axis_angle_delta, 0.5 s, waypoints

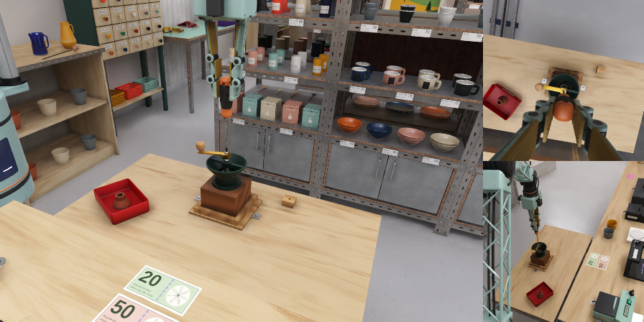R 773 257 1162, 0 0 -100, 100 6 0, 31. Base. Camera 1168 -457 1417, -38 78 -49, 89 45 2

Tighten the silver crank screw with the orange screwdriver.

position: -0.1 0.1 -0.2; rotation: 0.00 0.00 -1.00 46.9; gripper: 2.2
base: 0.0 0.0 0.0
